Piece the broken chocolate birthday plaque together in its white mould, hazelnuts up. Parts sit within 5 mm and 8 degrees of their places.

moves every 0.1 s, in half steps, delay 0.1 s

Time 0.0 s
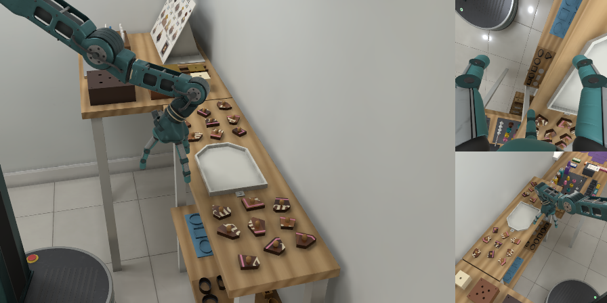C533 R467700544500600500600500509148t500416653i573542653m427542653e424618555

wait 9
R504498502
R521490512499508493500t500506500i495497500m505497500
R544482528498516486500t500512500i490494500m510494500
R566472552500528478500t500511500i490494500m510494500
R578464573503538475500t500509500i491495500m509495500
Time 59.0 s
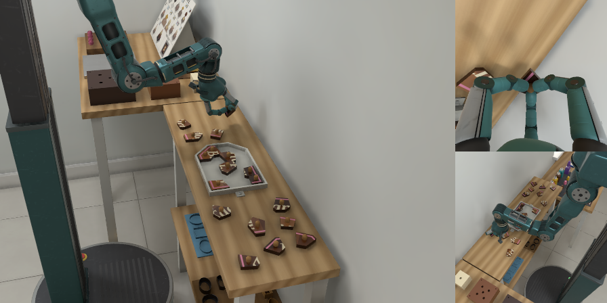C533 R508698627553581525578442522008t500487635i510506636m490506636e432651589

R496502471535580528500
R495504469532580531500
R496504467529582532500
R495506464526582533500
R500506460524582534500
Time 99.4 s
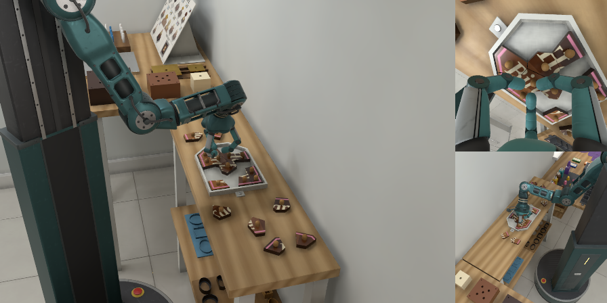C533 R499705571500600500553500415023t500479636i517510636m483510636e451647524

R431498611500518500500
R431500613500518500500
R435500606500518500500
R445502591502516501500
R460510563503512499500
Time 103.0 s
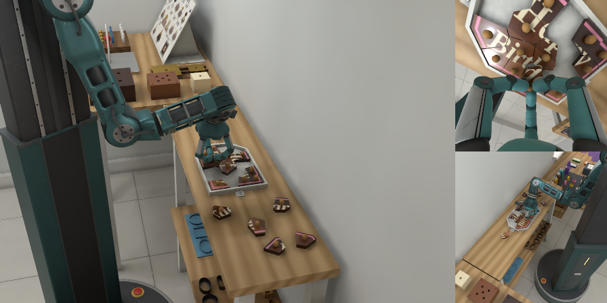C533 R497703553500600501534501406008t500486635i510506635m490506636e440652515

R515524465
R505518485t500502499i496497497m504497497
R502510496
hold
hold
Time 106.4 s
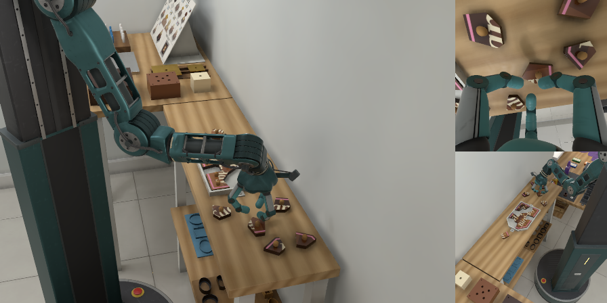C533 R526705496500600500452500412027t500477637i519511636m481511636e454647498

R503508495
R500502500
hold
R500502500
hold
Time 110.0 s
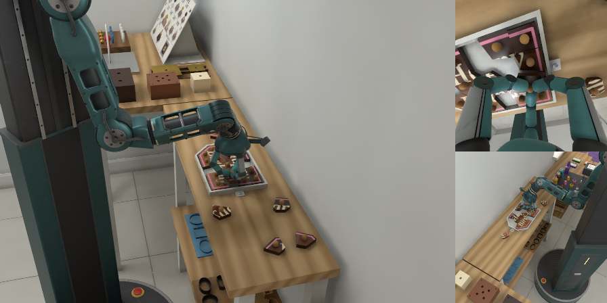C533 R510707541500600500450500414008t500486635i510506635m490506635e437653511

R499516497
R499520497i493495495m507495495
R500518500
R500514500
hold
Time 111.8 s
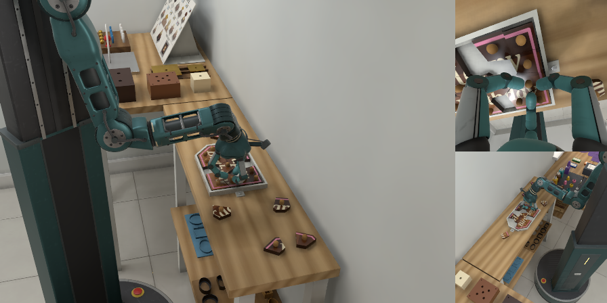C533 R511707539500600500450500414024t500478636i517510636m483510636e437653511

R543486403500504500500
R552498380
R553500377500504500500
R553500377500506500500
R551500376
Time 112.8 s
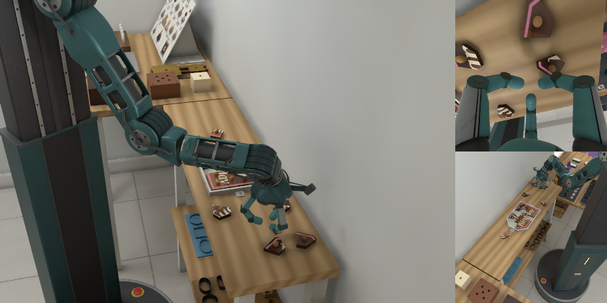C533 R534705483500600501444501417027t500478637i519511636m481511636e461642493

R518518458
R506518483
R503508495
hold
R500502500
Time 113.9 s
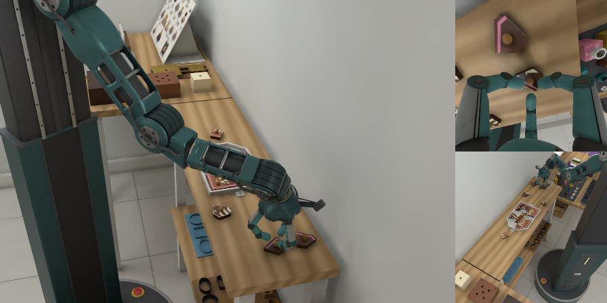C533 R537709475500600500443500418025t500479637i518510637m482511636e468637487

R500522500t500504500i495497500m505497500
R500516500t500504500
R500510500t500500499i499499499m501499499
Rt500502497i495497496m505497496
Rt500505495i491495493m509495493
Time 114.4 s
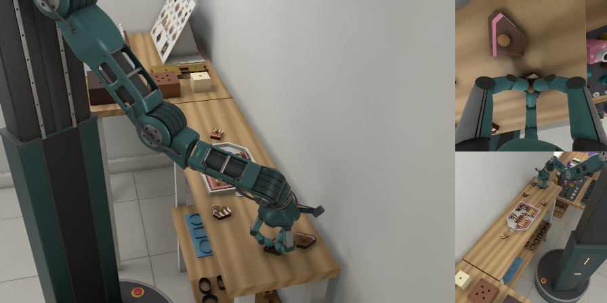C533 R538713475500600500443500418010t500486637i511507637m488507637e470635486

Rt500507496i490494493m510494493
R500496500
R497474505500496500500
R493450514499488497500t500505497i492495494m508495494
R490442539494460490500
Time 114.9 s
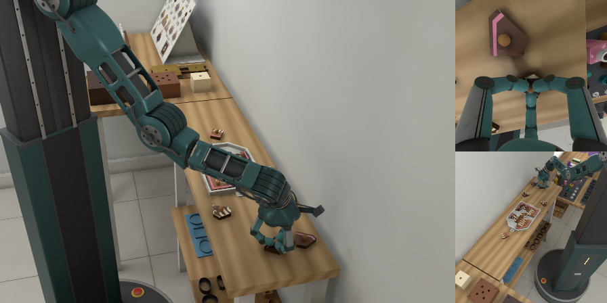C533 R538711476500600500443500418008t500487635i510506635m490506635e469636487

R489450564489434481500
R489468577484418474500t500504497i493496495m507496495
R492484576480414472500
R492492572477414473500
R494492566476416475500
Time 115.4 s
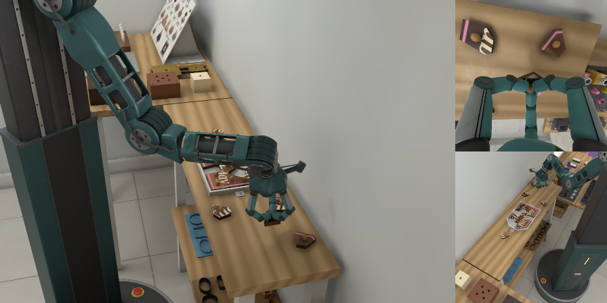C533 R536701490519598493494494400008t500487635i510506635m490506635e460643496

R495494564474416476500
R496494563470414474500
R494494562469416476500
R494494562468416480500
R492496563466416483500
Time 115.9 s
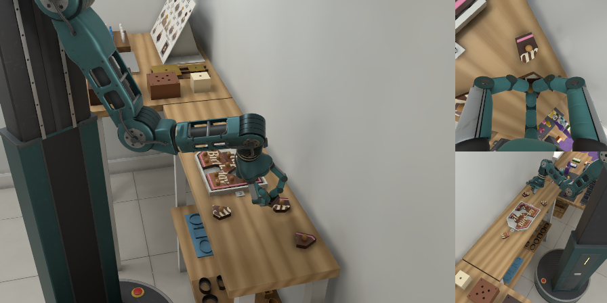C533 R535699507545589495558466426008t500487635i510506635m490506635e454648504

R489498564465416485500
R486498565464416487500
R486498565463416489500
R486498565462416491500
R488500565461416492500
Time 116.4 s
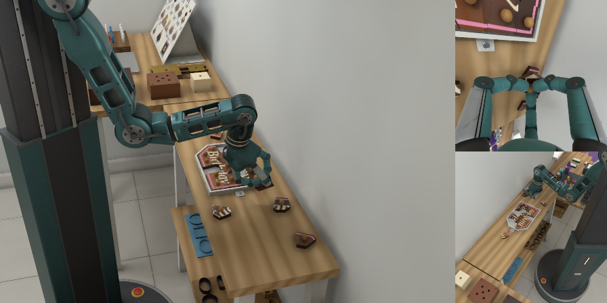C533 R532698523556582507582444497008t500487635i510506635m490506635e449649511

R486500565462416495500
R484500565461416499500
R482502565462416501500
R480504564462416504500
R478504563462416506500
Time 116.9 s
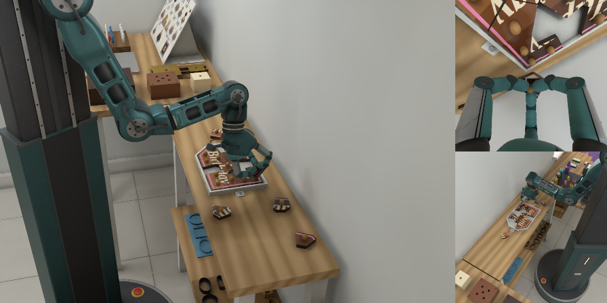C533 R528698540549585519554453570008t500487635i510506635m490506635e448649518

R478504563463416508500
R478504563464416509500
R477506565465416512500
R477508566466414515500
R476508568468414516500
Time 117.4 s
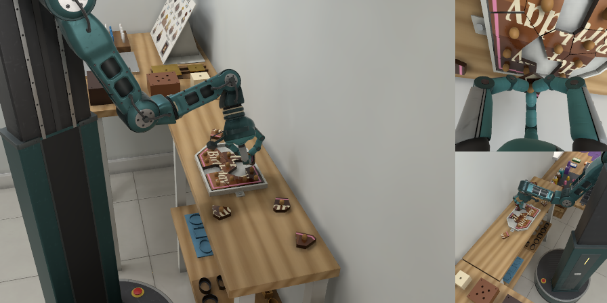C533 R522700556528594518490484598008t500487635i510506635m490506635e450647527

R475508570470414516500
R475508575472414515500t500504498i493495494m507495494
R478510576478418514500m507495494
R483514572483428512500m507495494
R489520555489448508500i493495495m507495495
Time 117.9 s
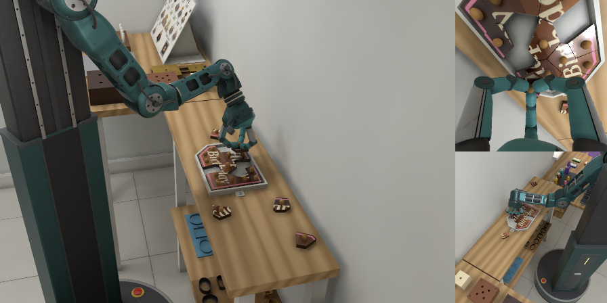C533 R516702574505600504425501566008t500487635i510506635m490506635e452642538

R495524538496468505500i493495495m507495495
R498520519499484502500i493495495m507495495
Ri493495495m507495495
R500502500i493495495m507494495
Ri494495495m507494495
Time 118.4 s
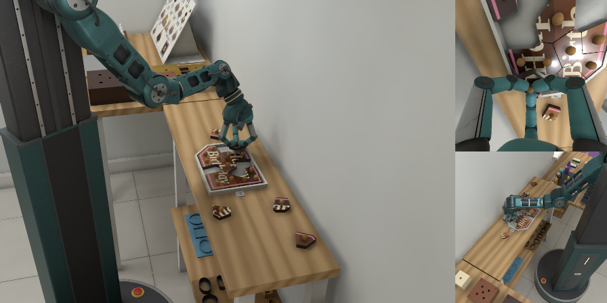C533 R514707583500600499410500543008t500487635i510506635m490506635e454639543

Ri494495495m506494495
Ri494495495m506495494
Rt500503499i495495496m505495496
R500500500t500502500i496496497m504496497
Rt500502499i496496497m504496497
R500504500500502500500i496496497m504496497
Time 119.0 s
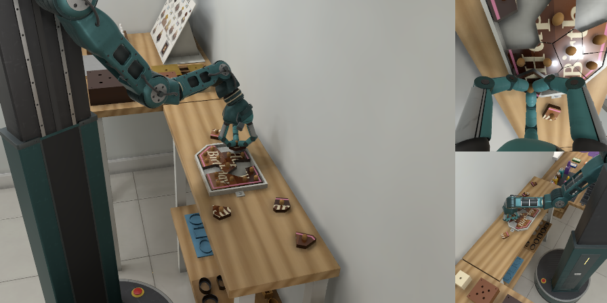C533 R514707583500600500410500543008t500486636i510506636m490506636e454639543

R501510498500504500500i497496496m504496496
R501516498i497496497m503496497
R500520500i497496497m503496497
R500518500i497496498m503496497
R500514500i497496498m503496497
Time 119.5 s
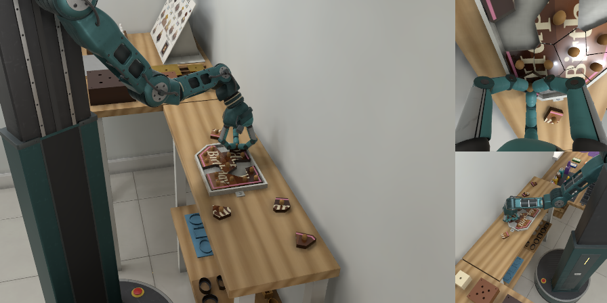C533 R514710583500600500411500545009t500486636i510506635m490506635e454639544

R502508501t500504498i495495496m504495496
Ri495495496m505495496
Rt500505497i495494496m505494496
Rt500506496i494494495m506494495
Rt500504497i495495496m504495496
R500504500t500501499i498498499m502498499
Rt500499500i501500500m499500500
R500502500t500498500i501501500m499501500
R500498500t500498500i502501500m498501500
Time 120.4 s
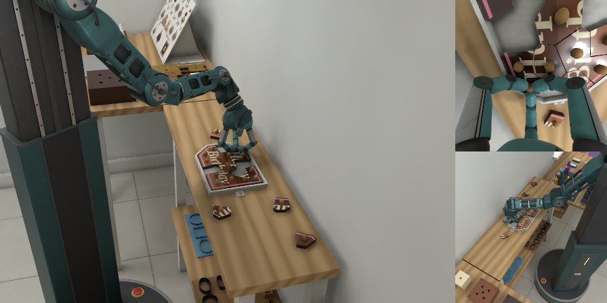C533 R514712583500600500411500545009t500485636i510506635m490506635e455638544

R500494500t500497500i502501500m498501500
R501486498t500495500i506504500m494503500
R504470491t500495500i507504501m493504501
R510456474500498500500
R529466436500494500500
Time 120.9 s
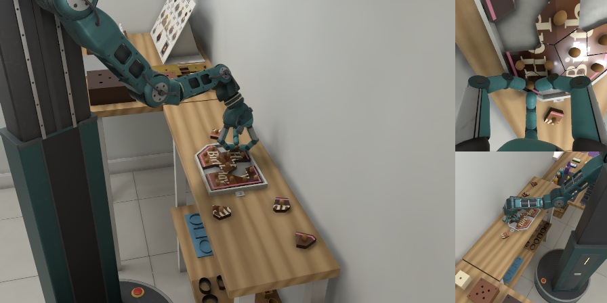C533 R515709582500600500411500545021t500479636i516509635m484509635e454639543

R546486400500490500500m498501501
R557500379500488500500
R557500374500486500500
R555500373500486500500
R552500374500488500500
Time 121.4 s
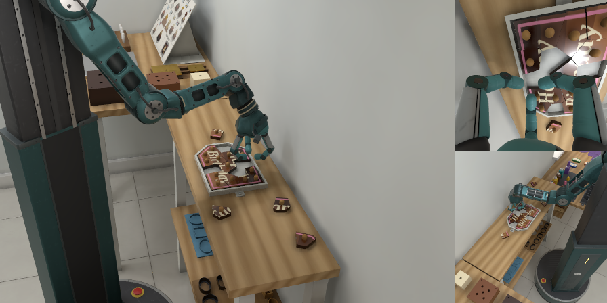C533 R525704559500600500407500537027t500478636i519511636m481511636e454645529

R551500373500488500500
R550500375498488499500
R548500383499488497500
R546502400499488497500
R539512430
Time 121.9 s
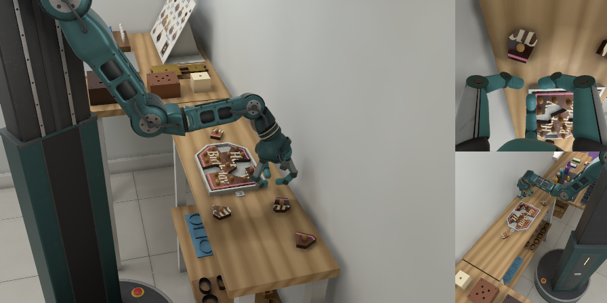C533 R538704527500600500404499527027t500478636i519511636m481511636e457645517

R528518460500496500500
R514518485
R506508496
R500504500498500499500
hold
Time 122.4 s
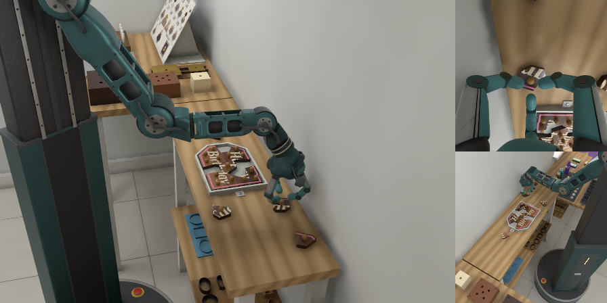C533 R545708517500600501403499523027t500478636i519511636m481511636e463643513

hold
hold
hold
R500510500t500506500i496498500m505497500
R498520499t500511500i491495500m509495500
R498524499t500503499i496498498m504497498
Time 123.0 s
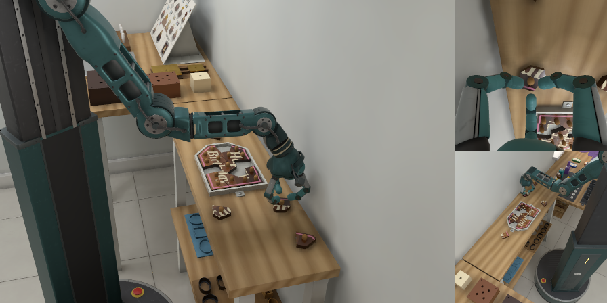C533 R545708517500600500403500523026t500479636i518511636m481511637e462643513

R500522500t500499500i499500500m501499500
R500516500t500503500i497498500m503498500
R500510500t500503501i497498502
Rt500504501
Rt500502498i497498497m504498497
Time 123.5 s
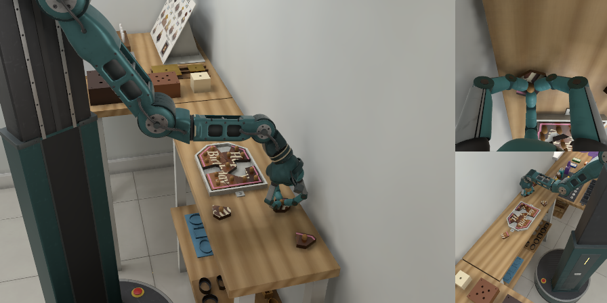C533 R545713517500600500403500523011t500486636i512507636m488507636e463643513

Rt500506494i491495492m509495492
R498500499t500508493i489493490m512493490
R496474503500502500500t500507496i491495493m510494493
R490450511500510500500t500506497m509495494
R476446544500538500500
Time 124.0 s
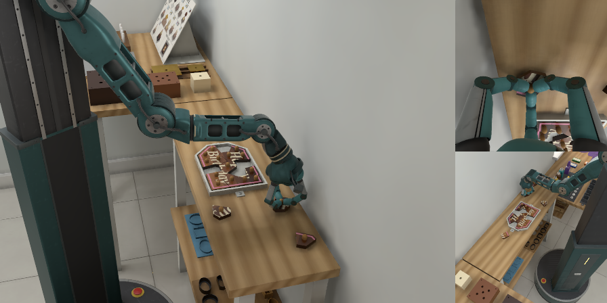C533 R544712517500600500403500523008t500487635i511506635m490506635e462643513

R461456579500566500500i492495494
R453474606500586500500t500505497m508495494
R449490618500592500500i493496495
R443498621499590502500
R440500620499586502500
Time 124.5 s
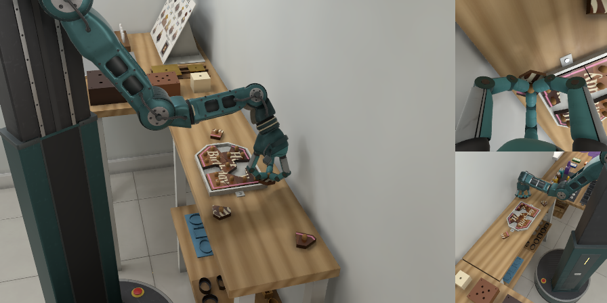C533 R535703536501600501430500571008t500487635i511506635m490506635e461642524

R439502611499576502500
R446506596499564502500
R461516570501544503500
R477524542501526503500
R489520517502512501500t500504497m507496495
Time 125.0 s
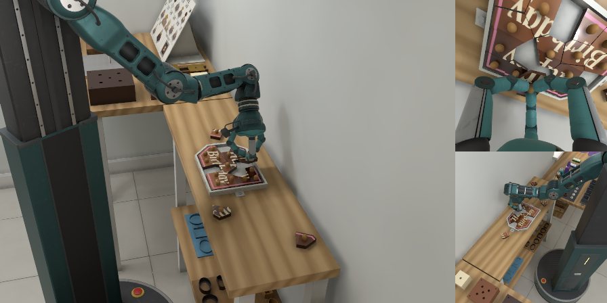C533 R522704562501600500483500599008t500487635i511506635m490506635e466633541

R497510505
hold
Rt500505497
hold
hold
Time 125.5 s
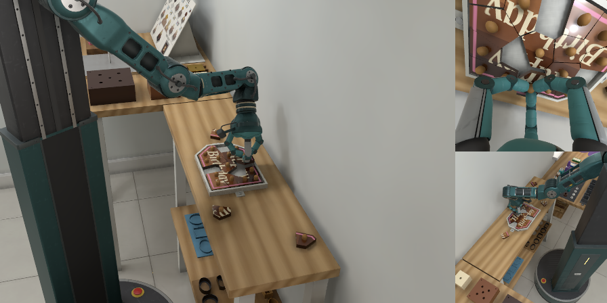C533 R520707564500600500488500599008t500487635i511506635m490506635e467631543

R499506497
R499510497
R497516496
R498518499500498500500
R500520500
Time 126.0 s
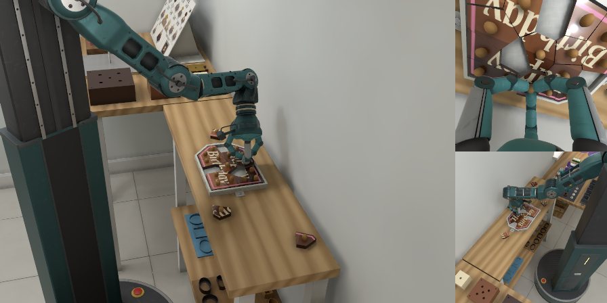C533 R520709564500600500488500599008t500487635i511506635m490506635e468631543

R502514501
R500508500
hold
hold
Rt500504498i495496496m506496496
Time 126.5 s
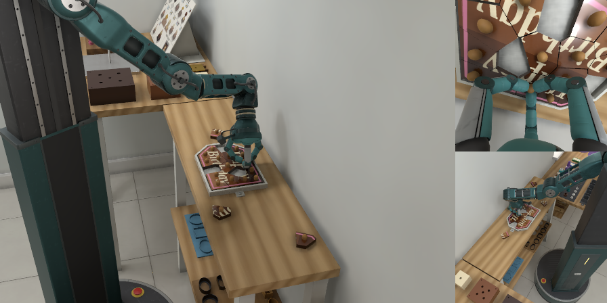C533 R520712564500600500487500599008t500487635i511506635m490506635e469630544

R500502500t500501500i498499499m502499499
R500500500t500499500i501500500m499500500
R500496500t500498500i501501500m499501500
R500492500t500498500i502501500m498501500
R501486498t500498500i502501500m498501500
R498470490t500495500i505503500m494503500
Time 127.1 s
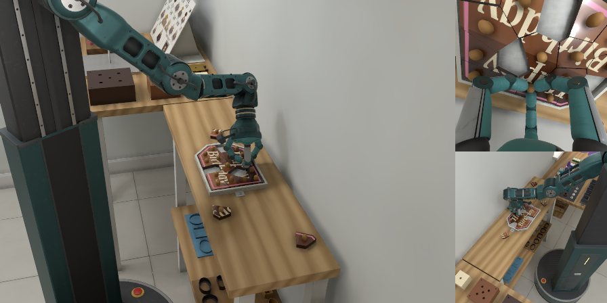C533 R520711564500600500487500599012t500485635i512507635m488507635e468630544

R491458473t500494501i506503501m494504501
R479466434i505503501
R468486396m497502501
R460498372499502502500t500499500
R461500365t500499500
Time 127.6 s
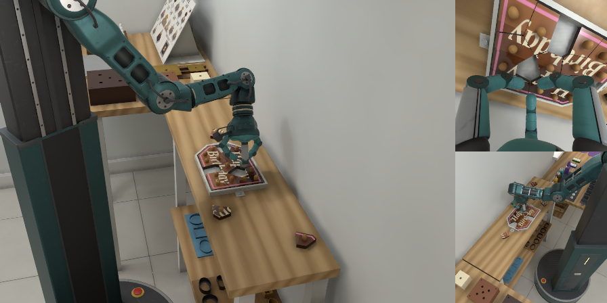C533 R517704552500600501487499599026t500479636i518510636m482511636e459641533

R460502367
R460502372
R463500380
R468502396
R477512424
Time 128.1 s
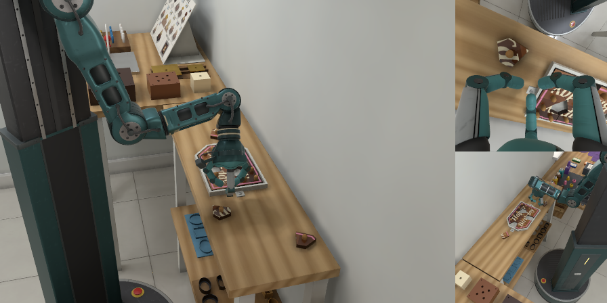C533 R507704519500600501488499599027t500478636i519511636m481511636e442651515

R487520454
R494518479
R498510495
R500504500
hold
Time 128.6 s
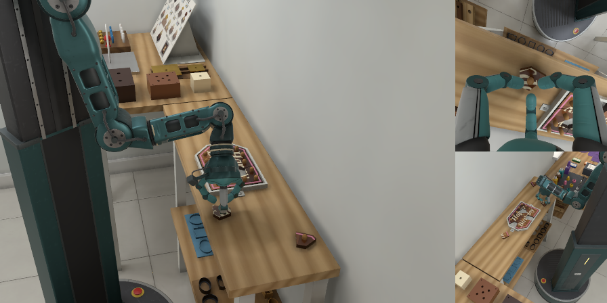C533 R503708508500600500488500599027t500478636i519511636m481511636e437653511

hold
R500510500t500503500i498499500m502499500
R502520501t500509500i493496500m507496500
R502526501t500501499i498499499m502499499
R500522500t500505497i493496495m508496495
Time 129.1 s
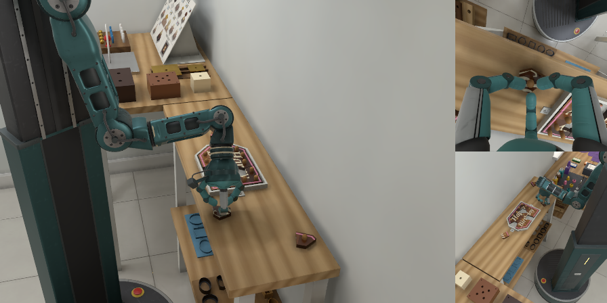C533 R503710508500600500488500599019t500483636i515509636m484509637e437653511

R500516500t500502500i497498500m503498500
R498508499
R500504500t500502502i499499503m502499503
R500502500t500501499i497499498m502499498
Rt500506496i491495493m509495493
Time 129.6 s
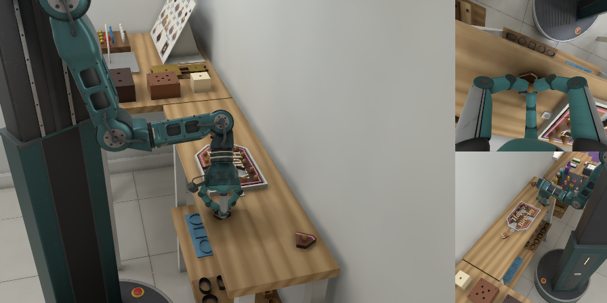C533 R503713508500600500488500599011t500485636i512507636m489507636e437653511

R500500500t500510492i486492487m514492487
R501478503500498500500t500508494i488493490m512493490
R503454508500492500500t500507495i489494491m511494492
R516446537500470500500m510494492
R528452569500444500500t500506496
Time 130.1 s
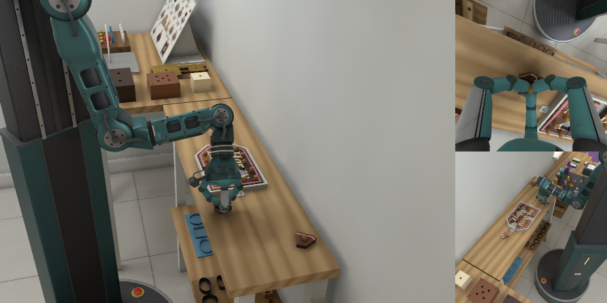C533 R504707509500600500484500599008t500487634i510506634m490506634e437653512

R537472598500426500500i490494492m510494493
R537490611500420500500
R533500616500420500500
R526500615503422499500
R520504605503432499500m509495493
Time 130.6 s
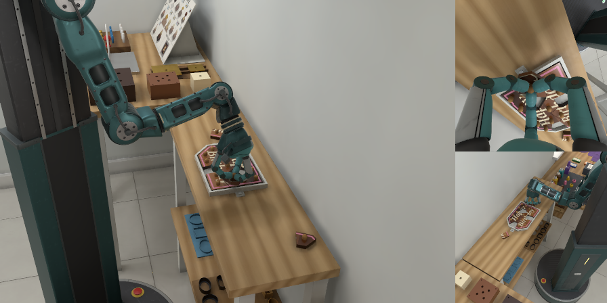C533 R512703535499600499427500569008t500487634i510506634m490506634e441651517

R513508591503442499500t500505497
R507516563503460499500
R504522538503476499500
R502520514
R500510504
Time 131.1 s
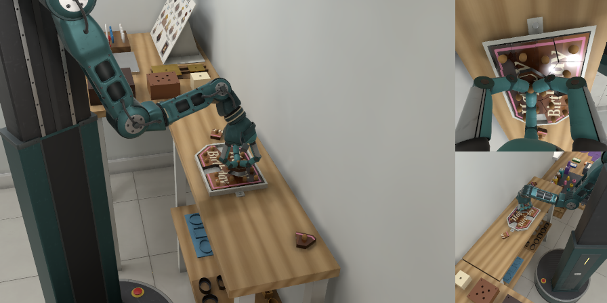C533 R515706552500600500407500536008t500487634i510506634m490506634e443650523

R500504500
R498502499500500500500
hold
hold
hold
R501504498
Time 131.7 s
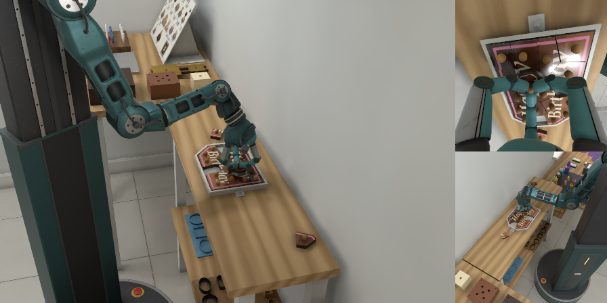C533 R515707552500600500407500536008t500487634i510506634m490506634e443650523

R499510497500498500500
R499516497
R500520500
R500518500
R500514500
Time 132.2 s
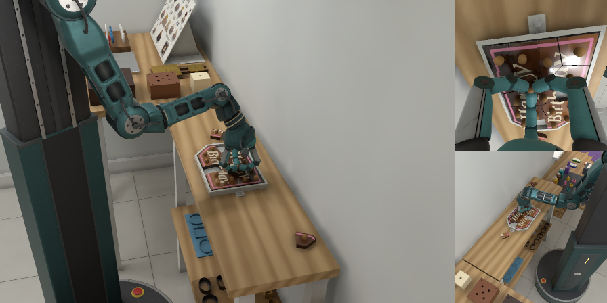C533 R515710552500600500406500535008t500487634i510506634m490506634e443650522

hold
hold
hold
R500500500t500502499i495497496m505498497
R500502500t500500501i499500500m501500500
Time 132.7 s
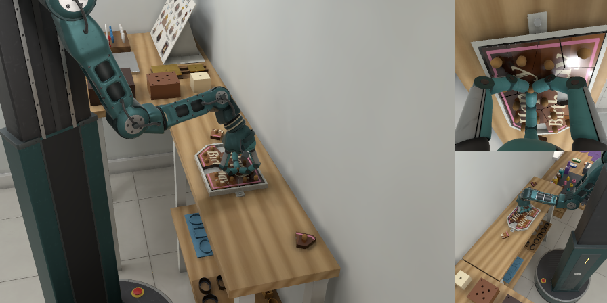C533 R515712552500600500406500535008t500487634i510506634m490506634e443650522

R500500500t500499500i501500500m499500500
R500496500t500498500i501501500m498501500
R500492500t500498499i502501499
R501486498t500497499i502501499m498501499
R504470493t500494501i506504501m494504501
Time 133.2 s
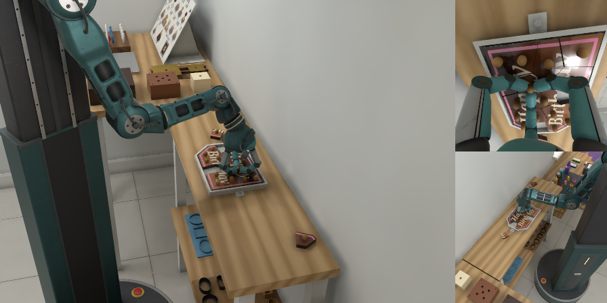C533 R515711552500600500406500535013t500484635i512507634m488507635e443650522

R511458481
R533466447i505503502m495503502
R552484412500502500500t500498501
R564498391m498501501
R566500387500502500500
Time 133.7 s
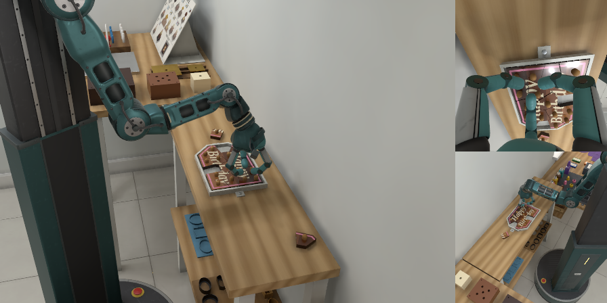C533 R522704539500600500407500536026t500478636i519511636m482511636e445650520

R566500387
R565498389498502499500
R563500388498504499500
R564500387
R562500386
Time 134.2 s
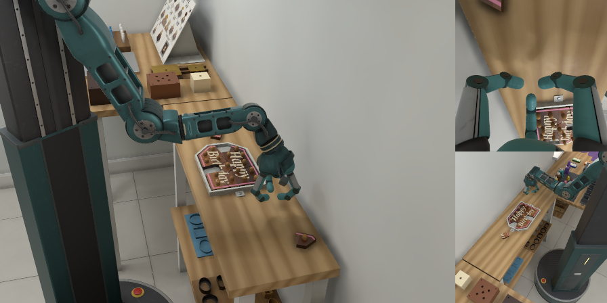C533 R539704511499600500407499538028t500478636i519511636m481511637e456647512

R561498388499502497500
R557500397
R550502411
R538510441500502500500
R526518466
